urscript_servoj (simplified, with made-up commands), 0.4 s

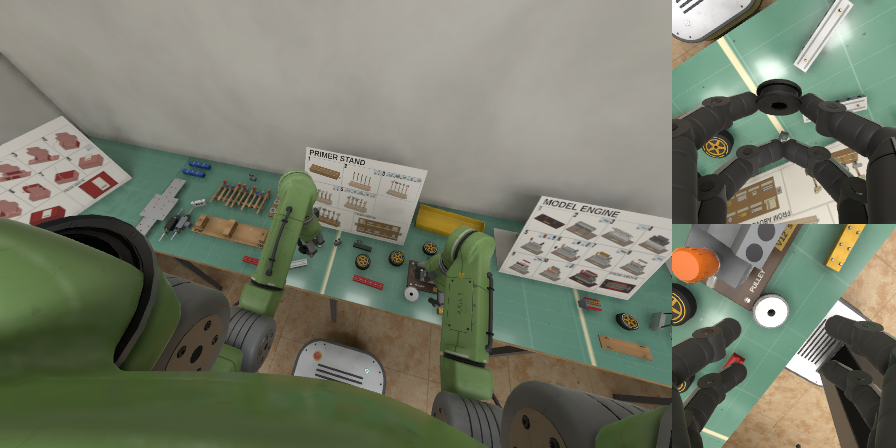R joints -1 -50 82 69 135 126 -78, 379 -193 151, 0 -1 -100, -82 -58 0, 57, tips 18 -37 147, 18 36 147, -18 37 146, -18 -37 146. L joints -2 -38 74 76 58 -146 -59, 402 187 192, 0 1 -100, 51 86 1, 26, tips 18 17 147, 18 -25 146, -18 -6 143, -18 6 144. Torso joints 824. Base. Camera 98 18 855, 50 13 -85, 26 -97 0
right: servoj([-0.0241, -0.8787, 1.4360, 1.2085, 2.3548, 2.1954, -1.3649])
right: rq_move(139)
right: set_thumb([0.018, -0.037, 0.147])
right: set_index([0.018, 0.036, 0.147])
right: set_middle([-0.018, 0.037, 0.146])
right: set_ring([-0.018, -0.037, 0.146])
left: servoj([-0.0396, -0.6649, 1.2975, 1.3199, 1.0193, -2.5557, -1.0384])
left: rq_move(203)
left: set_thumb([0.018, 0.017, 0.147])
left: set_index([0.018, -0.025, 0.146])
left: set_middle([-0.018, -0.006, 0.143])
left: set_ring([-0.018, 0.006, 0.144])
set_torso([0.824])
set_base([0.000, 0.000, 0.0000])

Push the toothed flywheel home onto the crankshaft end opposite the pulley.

right: servoj([-0.0200, -0.9022, 1.4360, 1.2174, 2.3891, 2.1517, -1.9595])
right: rq_move(138)
right: set_thumb([0.018, -0.037, 0.146])
right: set_middle([-0.018, 0.036, 0.147])
right: set_ring([-0.018, -0.036, 0.147])
left: servoj([-0.0396, -0.6709, 1.3139, 1.3150, 1.0292, -2.5681, -1.0285])
left: rq_move(233)
left: set_thumb([0.018, 0.008, 0.143])
left: set_index([0.018, -0.011, 0.142])
left: set_middle([-0.018, -0.001, 0.141])
left: set_ring([-0.018, 0.001, 0.142])
set_torso([0.820])
set_base([0.000, 0.000, 0.0001])
